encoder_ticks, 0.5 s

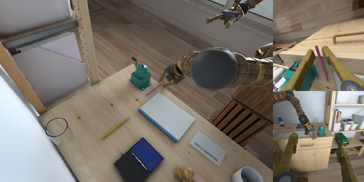R joints 130 45 30 124 61 -36 44, 406 -60 229, 13 98 -14, 95 -16 -25, 100. L joints 122 60 30 130 51 49 -6, 413 305 14, 41 1 -91, -91 -1 -41, 20. Torso joints 322. Camera 142 822 596, 42 -48 -77, -69 -72 8
3527,2562,2388,3455,2741,1637,2545,100,3438,2735,2386,3532,2624,2611,1976,20,322

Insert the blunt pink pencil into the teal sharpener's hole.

3526,2562,2388,3455,2741,1637,2545,100,3424,2729,2388,3520,2617,2602,1981,0,322
